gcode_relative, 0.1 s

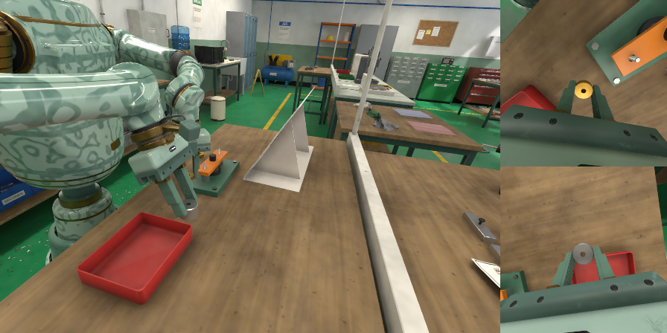R 434 -353 142, 36 -12 -92, -28 -96 1, 34. L 400 -146 87, -1 1 -100, 92 40 -1, 29. Base. Camera 523 -742 425, 6 89 -46, 100 -4 6

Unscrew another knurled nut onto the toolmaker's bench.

T1 G91 G1 X0.0 Y0.0 Z0.0 A0.0 B0.0 C0.0 S0.0
T2 G91 G1 X-1.1 Y-2.8 Z-15.3 A0.1 B0.1 C-9.8 S19.3
